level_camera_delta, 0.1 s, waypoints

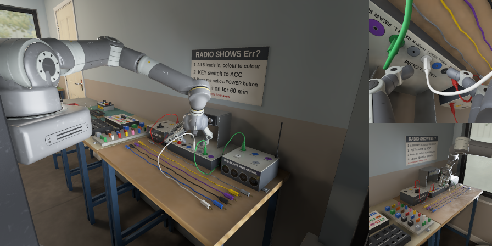R 45 372 902, -5 93 37, -99 -9 9, 64, tips 0 -45 169, 30 124 158, 0 43 172, -30 122 159. Base. Camera 1323, 0 29 96, 100 -1 0

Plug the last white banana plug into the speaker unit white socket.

R490435476500500500501t500500501i500501499m500499500r500503498 B499500500
